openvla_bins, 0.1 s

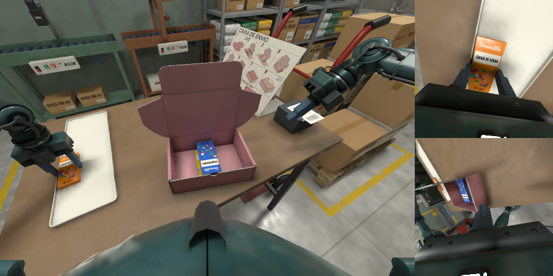R 249 -62 464, -63 62 47, 75 34 57, 0. L -446 96 502, 0 70 71, 86 -36 35, 53. Base. Head 0 46. Camera 450, 0 -70 -72

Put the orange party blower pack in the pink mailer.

128 128 128 128 128 128 1 128 124 124 128 128 128 109 128 128 128 128 128
